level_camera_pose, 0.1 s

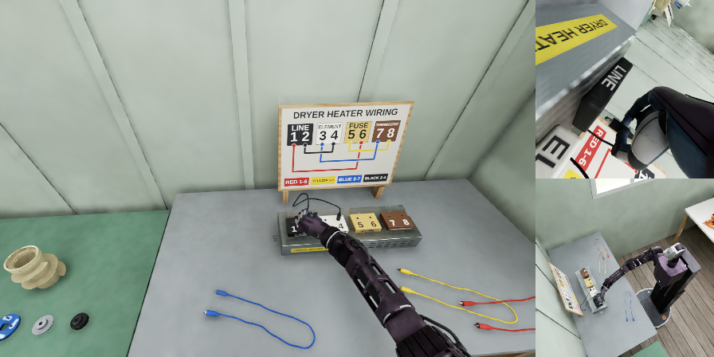R 123 600 500, 1 15 99, -100 0 1, 1, tips 15 28 91, 16 47 92, 5 37 53, -9 36 47, -18 35 43. Base. Head -3 42. Camera 1538, 0 67 74, 100 0 0
R531650375501515599400500501001t500500500i500500500m500500500r500500500l500500500 B500500500 E500500

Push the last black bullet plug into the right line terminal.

R531650375502509600400495502000t503515492i503485490
